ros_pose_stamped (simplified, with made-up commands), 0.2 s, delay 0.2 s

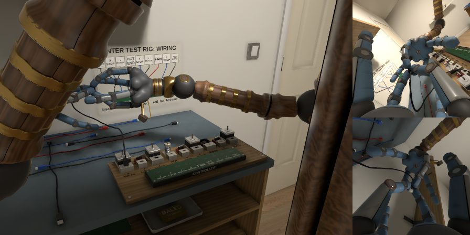R 627 248 237, 33 94 0, 0 0 100, 8, tips 0 -14 178, 116 0 177, 0 14 178, -115 0 177. L 629 271 236, -3 -100 9, -100 3 1, 5, tips 0 11 177, 129 0 171, 0 -13 178, -128 0 170. Base. Camera -176 386 451, 82 -44 -37, -47 -88 1
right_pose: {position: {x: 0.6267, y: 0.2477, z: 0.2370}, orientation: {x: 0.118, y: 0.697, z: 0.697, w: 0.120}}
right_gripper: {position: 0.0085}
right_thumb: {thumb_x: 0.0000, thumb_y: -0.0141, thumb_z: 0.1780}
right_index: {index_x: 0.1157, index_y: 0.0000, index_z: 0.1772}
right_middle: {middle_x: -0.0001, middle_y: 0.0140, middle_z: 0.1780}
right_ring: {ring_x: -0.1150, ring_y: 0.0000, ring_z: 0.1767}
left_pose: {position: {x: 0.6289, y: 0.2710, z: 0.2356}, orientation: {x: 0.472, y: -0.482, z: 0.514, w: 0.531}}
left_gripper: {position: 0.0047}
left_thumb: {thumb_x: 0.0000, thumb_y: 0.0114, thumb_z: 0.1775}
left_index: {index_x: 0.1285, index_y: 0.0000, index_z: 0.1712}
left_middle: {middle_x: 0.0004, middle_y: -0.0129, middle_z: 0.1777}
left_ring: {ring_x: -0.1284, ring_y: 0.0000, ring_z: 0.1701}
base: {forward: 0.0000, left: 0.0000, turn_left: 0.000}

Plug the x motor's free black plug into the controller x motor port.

right_pose: {position: {x: 0.6267, y: 0.2469, z: 0.2372}, orientation: {x: 0.119, y: 0.696, z: 0.698, w: 0.120}}
right_gripper: {position: 0.0120}
right_thumb: {thumb_x: 0.0000, thumb_y: -0.0162, thumb_z: 0.1776}
right_index: {index_x: 0.1165, index_y: 0.0000, index_z: 0.1767}
right_middle: {middle_x: 0.0000, middle_y: 0.0162, middle_z: 0.1775}
right_ring: {ring_x: -0.1160, ring_y: 0.0000, ring_z: 0.1766}
left_pose: {position: {x: 0.6290, y: 0.2717, z: 0.2355}, orientation: {x: 0.472, y: -0.482, z: 0.514, w: 0.530}}
left_gripper: {position: 0.0000}
left_thumb: {thumb_x: 0.0000, thumb_y: -0.0186, thumb_z: 0.1542}
left_index: {index_x: 0.1288, index_y: 0.0000, index_z: 0.1703}
left_middle: {middle_x: 0.0003, middle_y: 0.0301, middle_z: 0.1407}
left_ring: {ring_x: -0.1156, ring_y: 0.0000, ring_z: 0.1772}
base: {forward: 0.0000, left: 0.0001, turn_left: 0.000}
